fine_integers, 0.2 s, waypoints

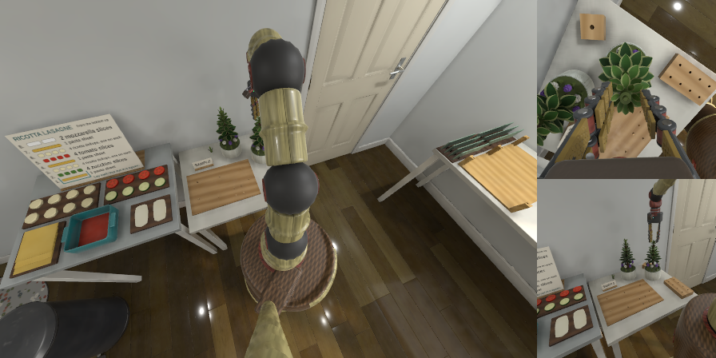R 449 -475 333, 0 0 -100, -100 6 0, 36. Base. Camera 12 129 959, 27 -43 -86, -84 -54 0
44855,-47480,33254,-21560,22826,-47,3627,0,0,0

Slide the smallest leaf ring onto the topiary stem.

44803,-47498,32249,-21565,22827,-55,3459,-5,-5,0
